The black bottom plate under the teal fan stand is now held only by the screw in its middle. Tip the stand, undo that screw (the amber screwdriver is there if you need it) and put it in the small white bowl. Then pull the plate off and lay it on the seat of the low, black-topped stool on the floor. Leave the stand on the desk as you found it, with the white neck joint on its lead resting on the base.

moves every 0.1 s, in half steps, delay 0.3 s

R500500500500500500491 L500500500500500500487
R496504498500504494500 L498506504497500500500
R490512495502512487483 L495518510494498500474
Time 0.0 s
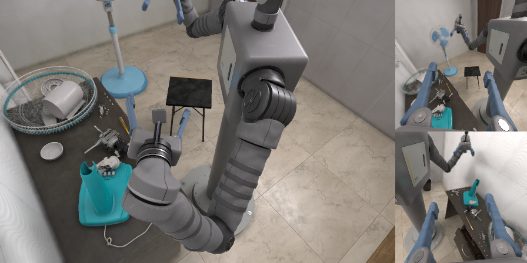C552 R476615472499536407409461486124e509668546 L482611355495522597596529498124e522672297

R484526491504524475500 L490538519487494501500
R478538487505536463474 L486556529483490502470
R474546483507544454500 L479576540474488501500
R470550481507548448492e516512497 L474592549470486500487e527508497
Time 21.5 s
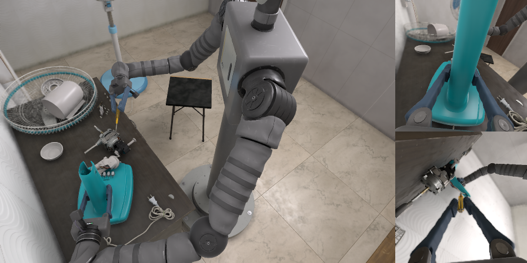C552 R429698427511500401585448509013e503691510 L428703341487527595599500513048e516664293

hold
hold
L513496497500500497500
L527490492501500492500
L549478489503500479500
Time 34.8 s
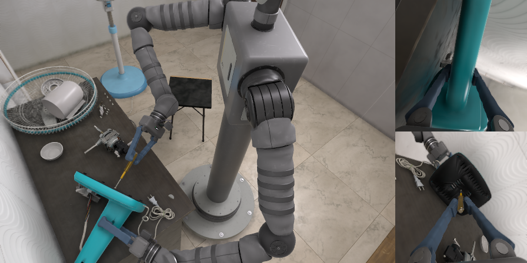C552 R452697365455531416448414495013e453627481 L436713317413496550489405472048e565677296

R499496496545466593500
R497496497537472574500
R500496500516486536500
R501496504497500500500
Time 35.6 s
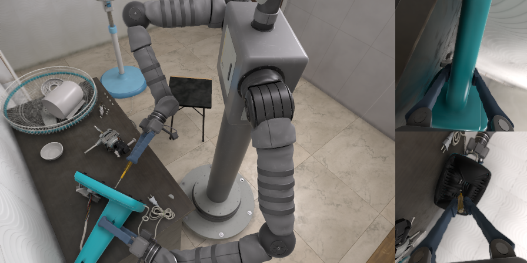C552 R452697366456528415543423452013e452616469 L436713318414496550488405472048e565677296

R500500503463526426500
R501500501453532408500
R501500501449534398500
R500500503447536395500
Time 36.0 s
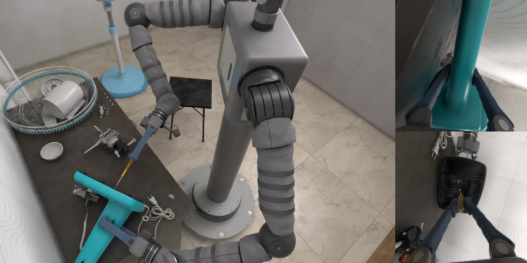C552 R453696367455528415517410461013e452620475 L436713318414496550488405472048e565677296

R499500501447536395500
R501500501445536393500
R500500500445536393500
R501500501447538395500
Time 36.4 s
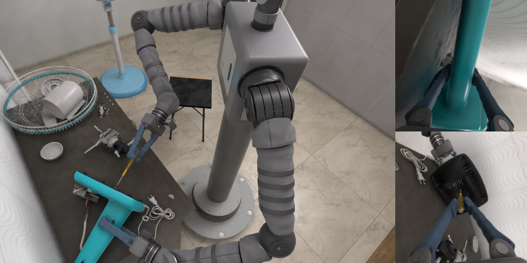C552 R453696368455531416452412493013e454633489 L436713318414496550488405472048e565677296

R499500501447538395500
R501500501447538395500e550580536
R500500503447536395500
R501500501447536395500
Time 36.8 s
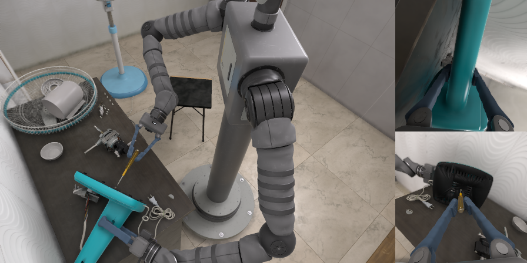C552 R453696368457533416412464531013e461649499 L436713318414496550488405472048e565677296

R500500500447538395500
R500500500447538395500
R500500500447538395500
R501500501447538395500
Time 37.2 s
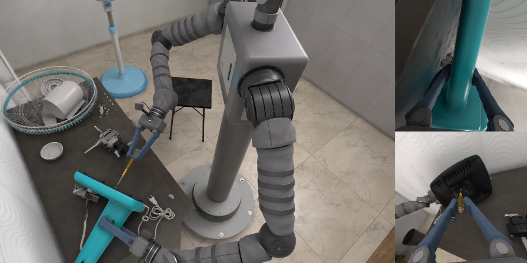C552 R453696368459533415418527550013e470663506 L436713318414496550488405472048e565677296

R501500501445538393500
R500498500447538395500
R500500500448538394500
R500500500448536394500
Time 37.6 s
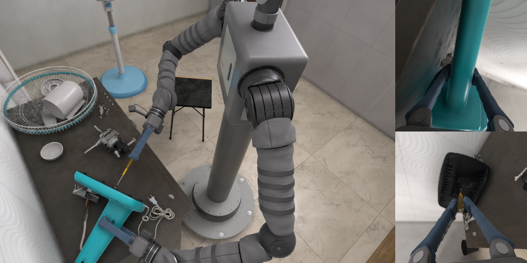C552 R453696368461532414477588543013e482676508 L436713318413496550488405472048e565677296

R500500500447536395500
R500498500447538395500
R501498501447538395500
R501500501448538394500
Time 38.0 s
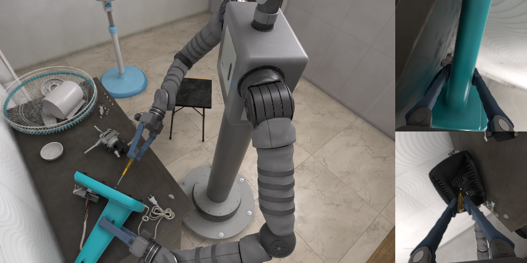C552 R453696368461530413546588510013e496688506 L436713318413496550488405472048e565677296

R501500501448538394500e591542452
R500500500448538394500e593538442
R500500500448538394500
R500500500448538394500
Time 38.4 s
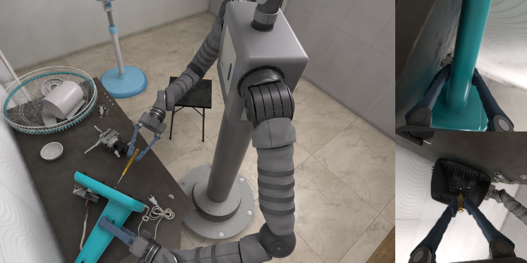C552 R453695368460527412588538472013e512697500 L436713318413496550488405472048e566677296

R500500500448538394500
R500500500448538394500
R500500500448538394500
R500500500448538394500
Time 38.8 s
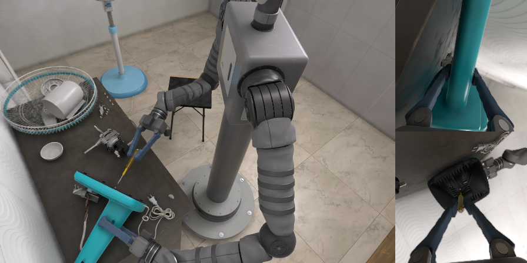C552 R453695368458527413580466450013e528703489 L436713318413496550488405472048e566677296

R500500500448538394500e566490420
R500502500448538394500e538492450
R499500501448538394500e511496482
R500500503447538392500e502498493
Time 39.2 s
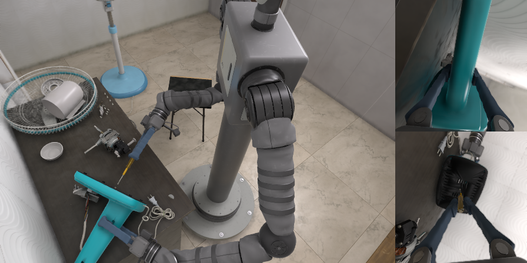C552 R453695368456528415526413458013e544705472 L436713318413496550488405472048e566677296

R500498500447538392500e497500497
R500500500448536396500e494500500
R500500500454532409500e496500498
R500500500463526426500e493500504
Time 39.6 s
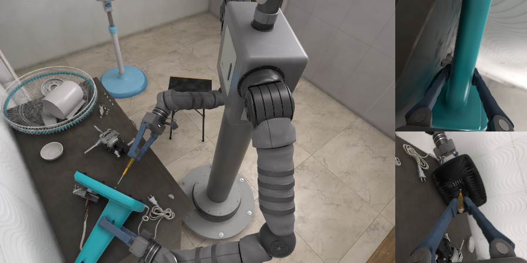C552 R453695369455530416458410490013e549704466 L436713318413496550488405472048e566677296

R500500500477516453500e493502504
R500500500489508478500e496500504
Re499500501
hold
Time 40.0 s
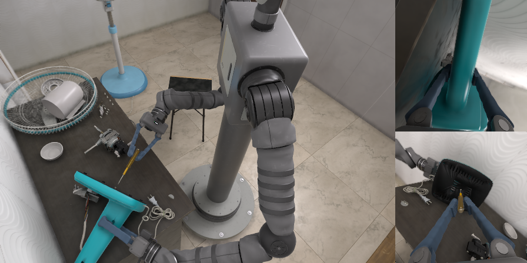C552 R453695368456532416419446522013e548704465 L436713318413496550488405472048e566677296

hold
R496502493503502500500e493500495
R494504487504504499500e489500494
R491506484e483500496
R492506485e481502503
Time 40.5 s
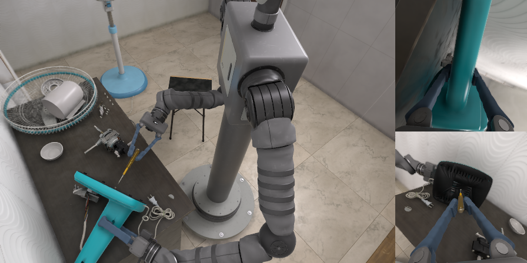C552 R453695369456532416416451525013e548704466 L436713318414496550488405472048e565677296

Re487502506
hold
hold
R499498501
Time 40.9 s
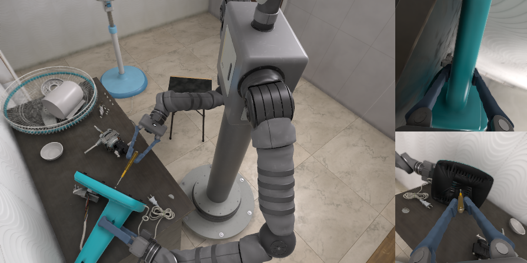C552 R452696366455533417417451526013e545704465 L436713318414496550488405472048e565677296

hold
R497498500
hold
R497498500
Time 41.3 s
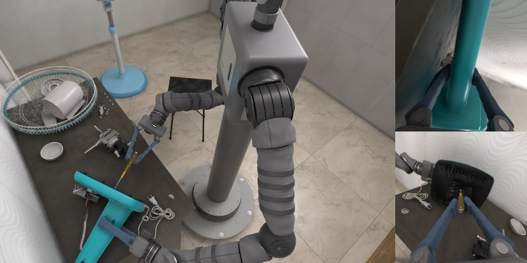C552 R452696366455533417417451525013e544704466 L436713318414496550488405472048e565677296

R496498501
hold
R496498501
hold
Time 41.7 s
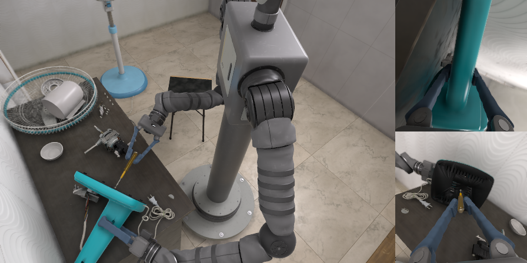C552 R452696366456534417416451525013e544704466 L436713318414497550488405472048e565677296

hold
R499500501
R500502500
hold
R503502500
hold
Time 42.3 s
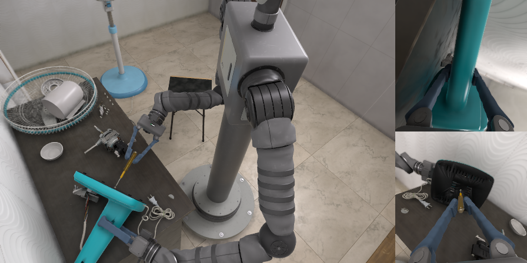C552 R451696366456534417416451525013e543704466 L435713318413497550488405472048e565677296

hold
R500500500
hold
hold
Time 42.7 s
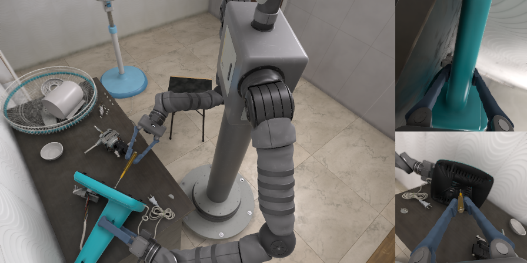C552 R451697366455533417417451525013e544704466 L436713318413496550488405472048e565677296

R499500499
R499500496501500504500
R499500496511494522500
R499500496521486545500
R497500497534476571500
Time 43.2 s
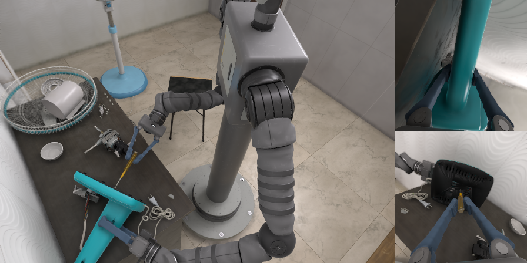C552 R451697366455533417417451525013e544704466 L436713318413496550488405472048e565677296

R497500497543468590500
R497500497548464602500e412496594
R497500497550464605500e404488593
R499500499552464606500e401478588
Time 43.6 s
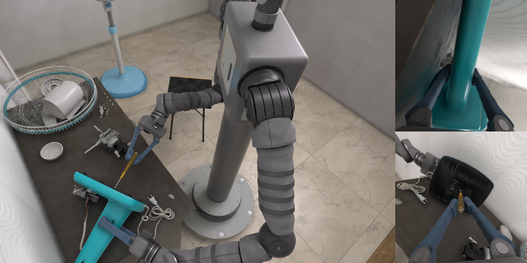C552 R452697366454532418429431513013e540705471 L435713317413496550488405472048e565677296

R499500499552464606500e400470578
R499500499552462606500e402464571
R499498499552462606500
R499498499552462606500
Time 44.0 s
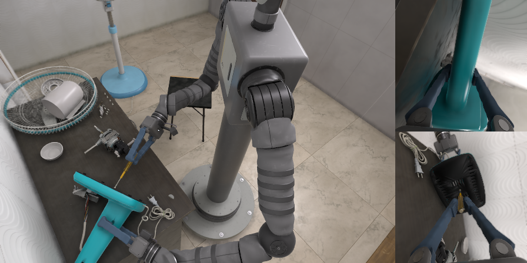C552 R451697365453528416484404477013e525703487 L435713317413496550488405472048e565677296

R499498499550462605500
R499498499550462605500
R499498499550464605500
R499498499552464606500e405428526
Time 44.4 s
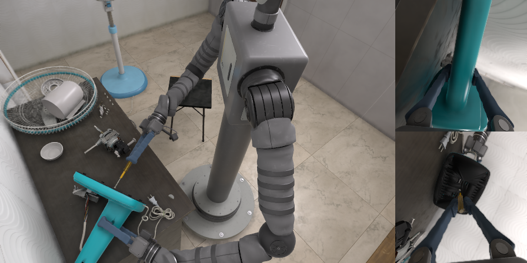C552 R451697365455525414550427453013e508696499 L435713317413496550488405472048e565677296

R499500499552464606500
R499500499552462606500
R499500499552462606500
R499498499550464608500
